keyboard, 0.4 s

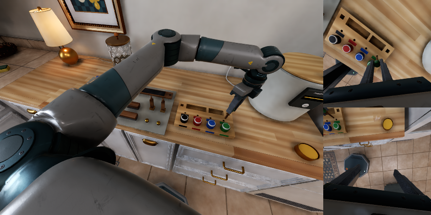R 523 278 -16, 0 100 0, 87 0 -50, 128. L 347 457 370, 0 100 0, 87 0 50, 22. Base. Head 30 50. Camera 1504, 0 77 64, 100 0 0

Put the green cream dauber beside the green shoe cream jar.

L> f29 x10
